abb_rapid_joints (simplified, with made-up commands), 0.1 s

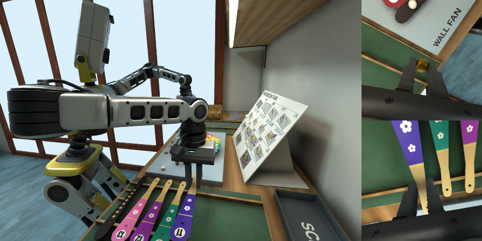R joints 115 66 -120 96 -81 83 -44, 442 -379 891, 0 0 -100, -94 33 0, 15. L joints 123 36 -126 92 116 -75 131, 482 198 939, 0 0 -100, -100 6 0, 20. Torso joints 332. Base. Camera 389 -778 1186, 6 96 -27, 100 -7 -4
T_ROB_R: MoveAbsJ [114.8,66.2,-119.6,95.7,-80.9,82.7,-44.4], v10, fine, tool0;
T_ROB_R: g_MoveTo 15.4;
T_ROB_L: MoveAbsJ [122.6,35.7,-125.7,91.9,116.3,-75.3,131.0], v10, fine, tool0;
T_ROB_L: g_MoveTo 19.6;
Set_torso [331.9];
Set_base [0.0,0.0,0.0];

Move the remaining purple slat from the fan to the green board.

T_ROB_R: MoveAbsJ [111.9,66.6,-121.0,95.7,-82.6,78.5,-44.6], v300, fine, tool0;
T_ROB_R: g_MoveTo 0.3;
T_ROB_L: MoveAbsJ [122.6,35.8,-125.7,91.8,116.4,-75.4,130.9], v10, fine, tool0;
T_ROB_L: g_MoveTo 0.4;
Set_torso [331.0];
Set_base [-0.1,0.0,0.0];
